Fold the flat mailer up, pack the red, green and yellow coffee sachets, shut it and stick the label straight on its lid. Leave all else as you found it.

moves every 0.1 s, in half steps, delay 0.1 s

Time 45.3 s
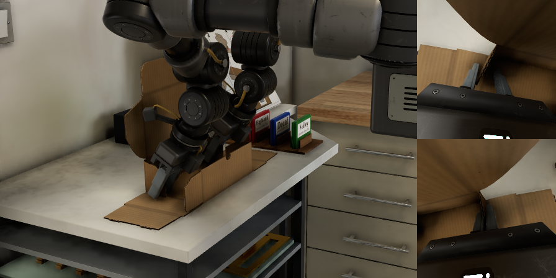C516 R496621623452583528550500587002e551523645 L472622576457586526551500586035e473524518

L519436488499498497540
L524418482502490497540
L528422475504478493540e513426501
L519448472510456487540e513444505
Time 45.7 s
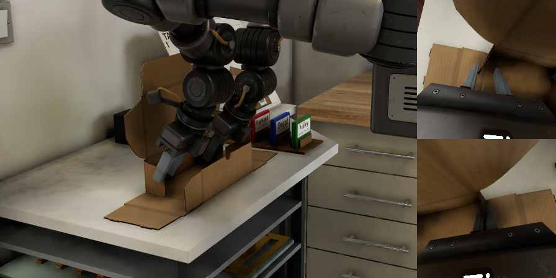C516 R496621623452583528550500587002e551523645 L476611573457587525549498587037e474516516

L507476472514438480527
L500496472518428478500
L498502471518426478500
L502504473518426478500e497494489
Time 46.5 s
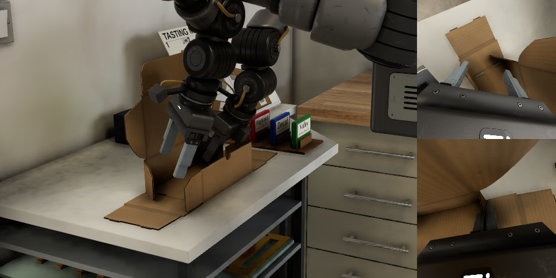C516 R496621623452583528550500586002e551523645 L480604561466593510460476589078e475505513

L502502476518428478500e488506461
L502502476518426478500e487510455
L500508479517432480500e487514455
L498536487511456485500
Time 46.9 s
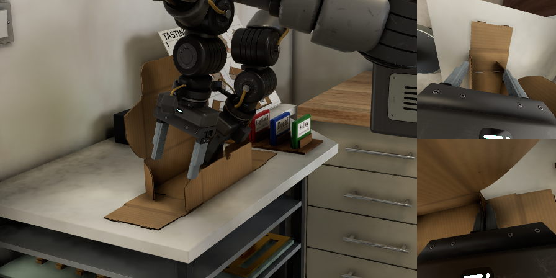C516 R496621623452583528550500586002e551523645 L481603556476597507419476554078e472506505

L495566497
L482572508e488568505
L467556520e494552510
L456532532
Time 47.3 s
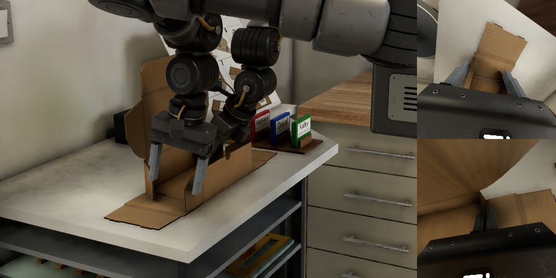C516 R496621623452583528550500586002e551523645 L480613555481598507409480536078e470516502

L457514542
L483502557
L514502568
L534502573
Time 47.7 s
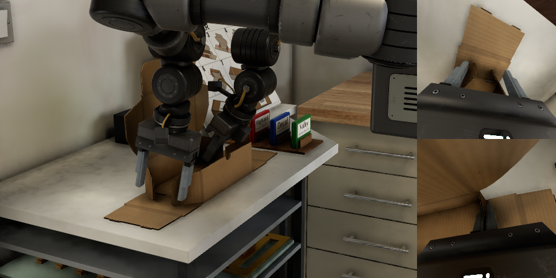C516 R496621623452583528550500586002e551523645 L474617562481598507409480536078e470520507

L537502575
L540502579e529500577
L537496572e531494571
L520464542e524458539
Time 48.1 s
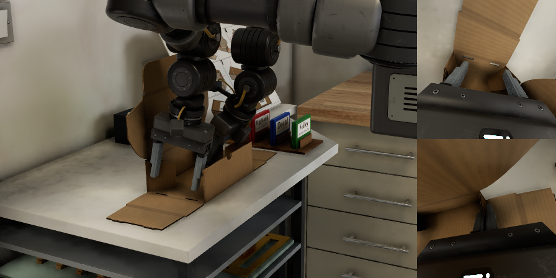C516 R496621623452583528550500587002e551523645 L481617576481598507409480536078e475521521

L499430506502502501460
L478412478501512503460
L468420463501524505460
L458446457501544510460
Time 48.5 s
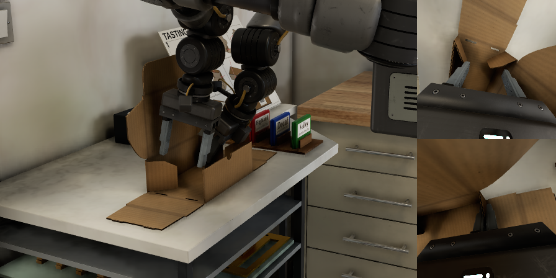C516 R496621623452583528550500587002e551523645 L483605579480598508410478539066e477510523

L450470450501560514460
L444488445500570516462
L444490445502570517500e480492391
L446490446501570519500e485496387
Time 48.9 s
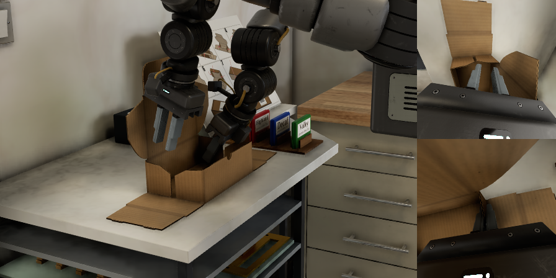C516 R496621623452583528550500586002e551523645 L474596569476595518433470568017e473504505

L446488446501570519500e489504380
L448490447502570517500e494510374
L449490445502572517500
L447490444501572519500
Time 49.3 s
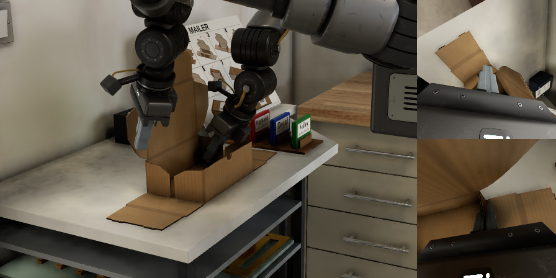C516 R496621623452583528550500587002e551523645 L464594558476592531477464590000e471505482

L449490445503570518500
L450490446502570517500
L454490448502568517500
L470494469500544512500
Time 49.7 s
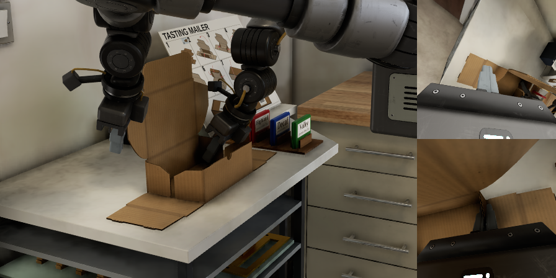C516 R496621623452583528550500587002e551523645 L455591546483589543527463589000e473509459

L485500489500518504500
hold
L495504504500500500500
hold
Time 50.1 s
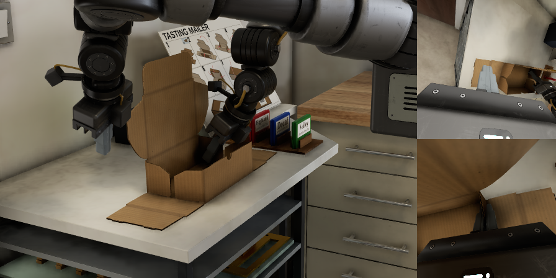C516 R496621623452583528550500587002e551523645 L451590542487588546546464581000e475510453

hold
R498526499487498506500 L499518502501498498500
R498526499476500514500 L501532503504498498500e498512499
R498526499466500519500 L502540501504498498500
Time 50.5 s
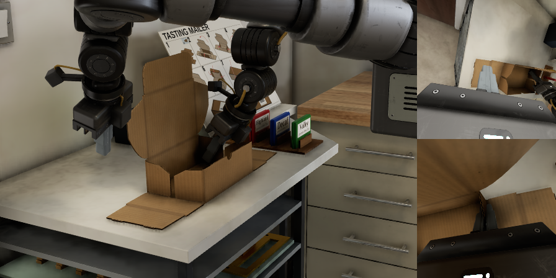C516 R496621623451583526550502587002e552523647 L452591542487587547546464581000e475511453

R498524499463500520500e559538578 L502540504504498498500
R498524499466500519500e559540569 L502542501505498496500
R498524496473502514500 L502540504507498495500
R498524496484502507500 L509526521514498492500
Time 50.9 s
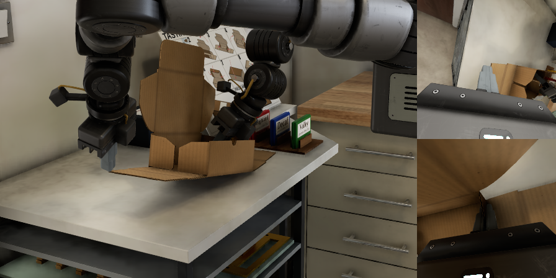C516 R496621623440580506547529584002e564527662 L453598542488586549544461581000e474515452

L517514538523500488500
R496524495506502497500 L513502533521498491500
R496524495516502493500 L504500514514496499500
R497526494522502490500 L499498506509494505500
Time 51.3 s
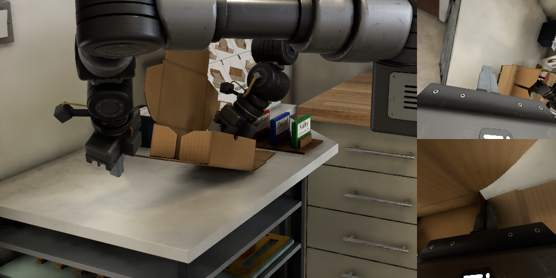C516 R496621623439579502547534582002e567528665 L456601547492581559541449576000e474521450

R496526495523500488500 L500504507506494506500
R498526496526500487500 L504508516505494507500
R498526496527500486500 L509510521506494510500
R498526499527500486500 L514498531506494510500
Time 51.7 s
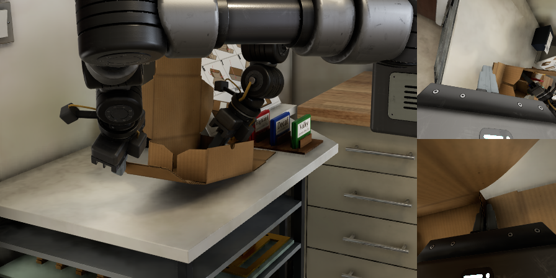C516 R496621623445582516549516586002e558524655 L457601548486577562540447575000e474523449

R497526501525502489500 L519484539506492510510
R499524502517502494500 L521474547509492512509
L524476551509492512522
L521490547504494509500e485490549
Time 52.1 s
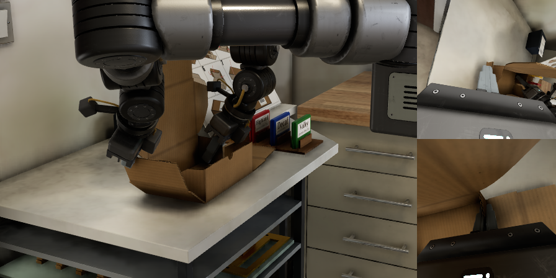C516 R495621622453584528550499587002e551523644 L461599555476572565540446574004e473524453

Re491514488 L520504546496498507521e483488562
L516514540487500506500e482480580
L513516533479500509508e484474588
L510514527475500511500e488468597
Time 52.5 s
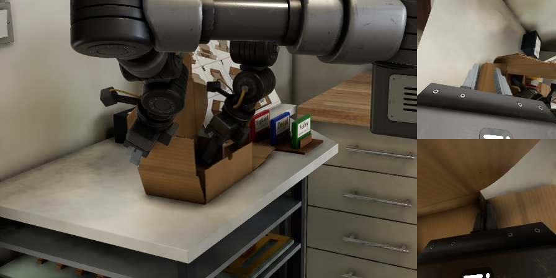C516 R495621622453584528550499587002e550523644 L465598563470572563541450576034e470521464

L508512526474500513500e495458601
L511508529477500512500e500462604
L514508536482500511500e505470600
L515510539484500507500
